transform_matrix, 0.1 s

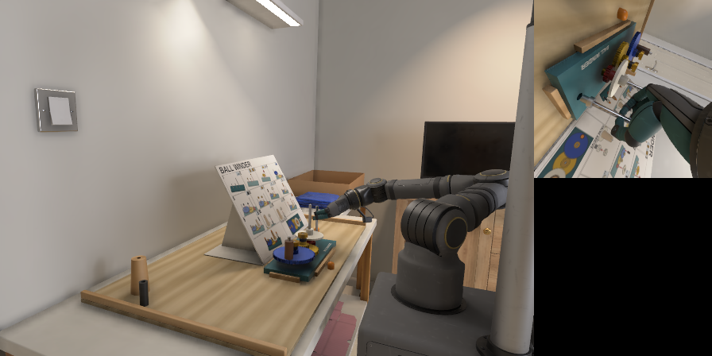R 392 -244 99, 89 -13 -44, 17 99 4, 0, tips 15 29 90, 16 45 92, 5 37 55. Base. Camera 82 794 391, 41 -90 -15, -91 -42 1
matrix: -0.429 0.167 0.888 0.392 0.109 0.985 -0.133 -0.244 -0.897 0.040 -0.441 0.099; gripper: 0.000; thumb: 0.015 0.029 0.090; index: 0.016 0.045 0.092; middle: 0.005 0.037 0.055
base: 0.000 0.000 0.000

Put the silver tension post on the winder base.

matrix: -0.431 0.167 0.887 0.391 0.107 0.985 -0.134 -0.245 -0.896 0.037 -0.442 0.097; thumb: 0.015 0.032 0.089; index: 0.017 0.042 0.089
